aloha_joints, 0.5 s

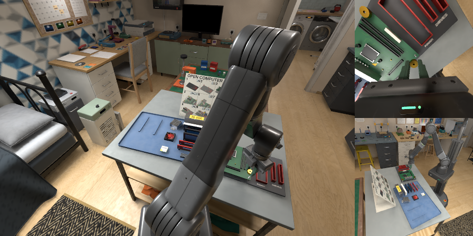R joints 46 41 103 0 36 -160, 301 -348 85, 0 0 -100, -91 -41 0, 21. Torso joints 474. Base. Camera -85 -5 744, 76 -2 -65, -3 -100 0
[0.809, 0.721, 1.793, -0.001, 0.631, -2.797, 0.19, 0.474, 0.000, 0.000, 0.000]

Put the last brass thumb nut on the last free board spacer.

[0.825, 0.726, 1.784, -0.006, 0.629, -2.865, 0.00, 0.474, 0.000, 0.000, 0.000]
